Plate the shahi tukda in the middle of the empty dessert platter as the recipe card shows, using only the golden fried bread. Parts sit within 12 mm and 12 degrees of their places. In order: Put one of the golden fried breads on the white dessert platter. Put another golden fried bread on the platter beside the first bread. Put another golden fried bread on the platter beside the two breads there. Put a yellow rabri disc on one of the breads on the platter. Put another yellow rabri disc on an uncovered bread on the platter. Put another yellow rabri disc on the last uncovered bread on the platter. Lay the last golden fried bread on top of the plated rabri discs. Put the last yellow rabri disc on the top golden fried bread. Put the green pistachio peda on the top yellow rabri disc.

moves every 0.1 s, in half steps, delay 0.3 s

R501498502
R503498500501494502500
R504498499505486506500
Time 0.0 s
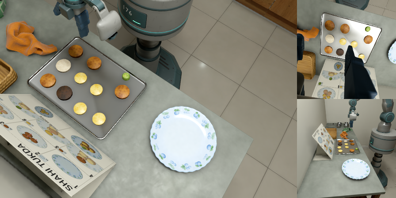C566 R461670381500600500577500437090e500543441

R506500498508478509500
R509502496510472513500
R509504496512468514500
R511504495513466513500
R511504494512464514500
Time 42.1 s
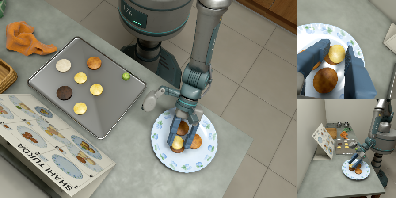C566 R536721307478571433403491522041e541587386

R500500502500500500513
hold
hold
hold
hold
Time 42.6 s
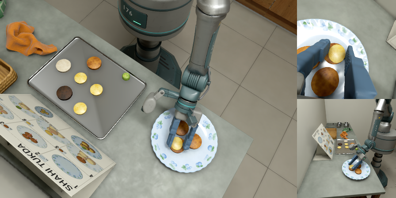C566 R536724307478571433403491522042e541590384

hold
R497480505
R491464507
R476458519500504500500
R456464534500508500503
R432472550500512500500
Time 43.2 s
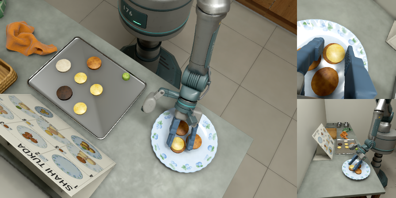C566 R536722307478571433403491522055e541590384

R413478565500514500500
R406486572502516500500
R404490576502518500500
R402492573500520500500
R402494575500520500500
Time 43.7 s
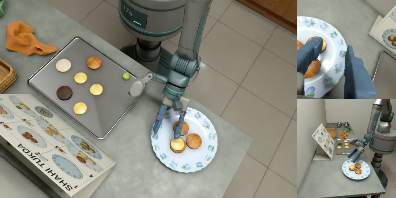C566 R521715318473571435405491530058e534580389

R402494573500522500500
R402496575503524501500
R401500574503524501500
R402500575501524502500
R401504576500526500500
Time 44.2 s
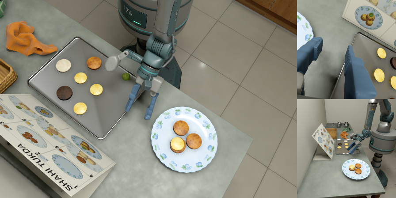C566 R496714336463572441412492546058e521575392

R403506573500526500500
R406516572501526502500
R414522566501524502500
R436528552501520502500
R459526535500512500500
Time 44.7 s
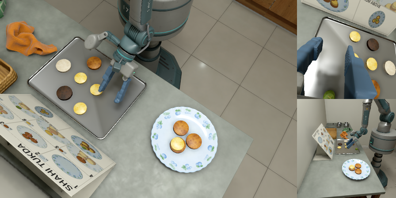C566 R471716354452573451423492564058e505574394

R483516517500506500500
hold
R501498501
hold
hold
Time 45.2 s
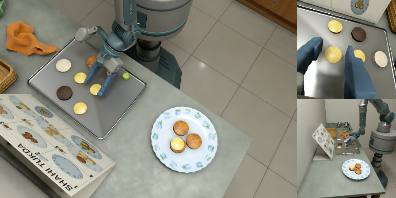C566 R459722364446573458431491572058e494580392

hold
R500510503
R500520503
R500526503
R501520501
R503512500
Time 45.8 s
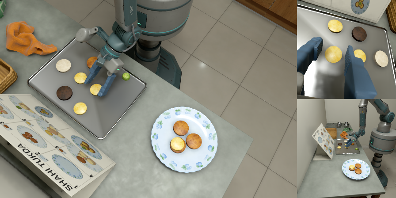C566 R459723364446573458432491572058e494581391

R503504500
R501500501
hold
R500498503500500500483
hold
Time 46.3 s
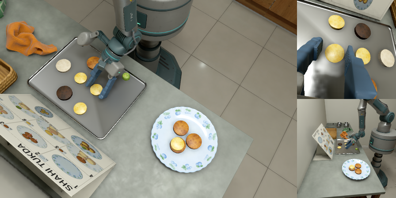C566 R460727363446573458432491572058e494586388

hold
hold
hold
hold
hold
R500490500
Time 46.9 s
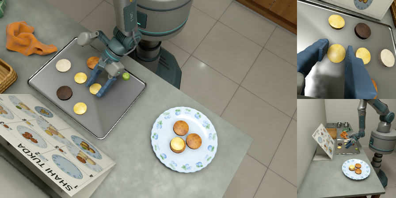C566 R460727363446573458432491572044e494586388

R500480500
R500466503
R500458503
R500468503
hold
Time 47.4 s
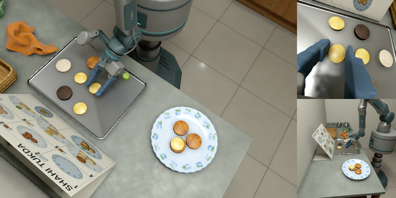C566 R460725363446573458432491572042e494584389

hold
hold
hold
R512488495500496500500
R528480486500492500500
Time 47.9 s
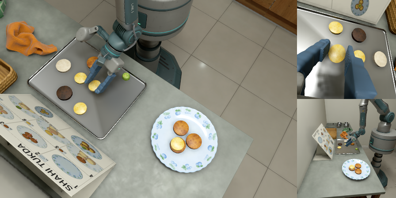C566 R460721363446573458432491572041e495579392

R553476472500488500500
R574478461500482500500
R589480448500478500500
R595484446500478500500
R596486446500478500500
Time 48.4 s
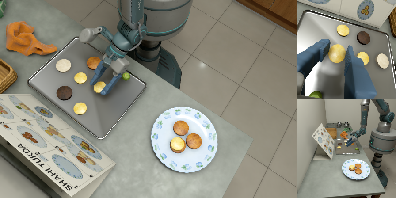C566 R467717359449573455427491568041e500576393

R596488446497478499500
R598490446499478498500
R596492447499478498500
R598492445500478500500
R597494446500480500500
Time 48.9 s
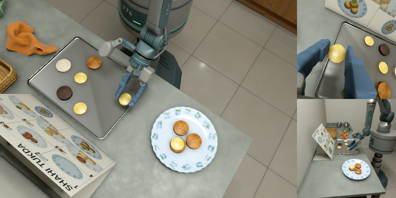C566 R491714345458573446416491553041e517573393

R597496446499482498500
R596498447499482498500
R597498448499482498500
R596498449500484500500
R596502448500484500500
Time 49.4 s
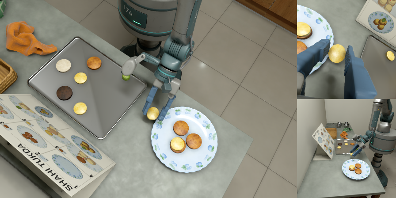C566 R516714331468573440408490538041e531574393

R595506449500484498500
R590512449498486498500
R582518455498488498500
R562522468500490500500
R538522481
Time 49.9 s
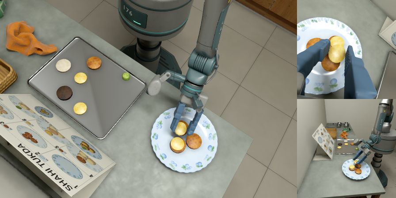C566 R541715317476573436404490525041e544579392

R515514494500496498500
R504504500498498498500
hold
hold
R500506502
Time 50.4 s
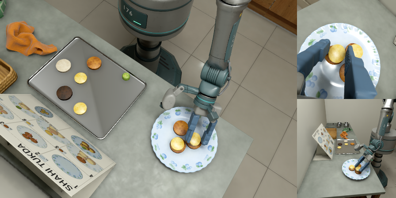C566 R552720310480573435402491519041e551587389

R500516502
R500520502
R500512502
R500506504
R500500502500500500513
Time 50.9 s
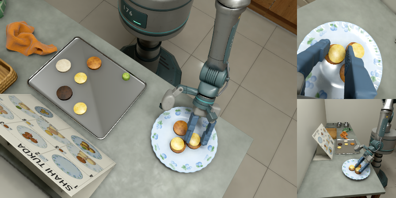C566 R552723310480573434402491519041e551588388

hold
R498498502
hold
hold
hold
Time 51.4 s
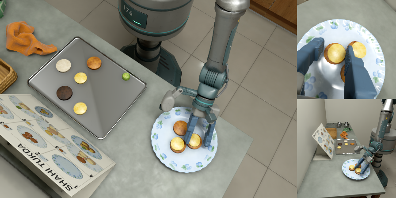C566 R552725310480573434402491519055e551590387

R498482502
R492466505
R477460510500504500500
R456464517500506500503
R430472524500510500500
R407478530500514500500
R394486536500518500500
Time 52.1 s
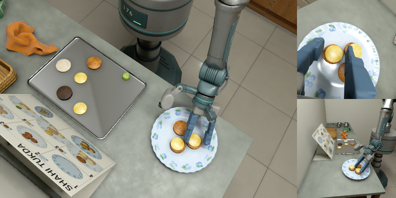C566 R550720311480573435402491520055e549586389

R392488535498518500500
R393490537498518500500
R392492537500518500500
R390494537501518502500
R390494538501520502500
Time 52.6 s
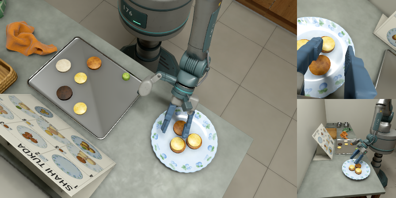C566 R528715318473573437405491531058e538579390

R392494537499520503500
R392496537498520501500
R392498537500520500500
R392500539500522500500
R392500539501522502500
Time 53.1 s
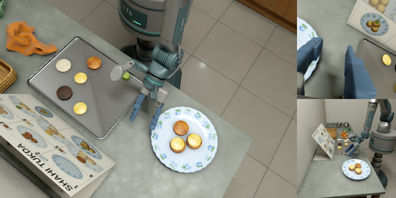C566 R500714326463573442412491546058e523576391

R392502540499520503500
R392504537498520501500
R392508536500520500500
R398512535500520500500
R407518533500518503500
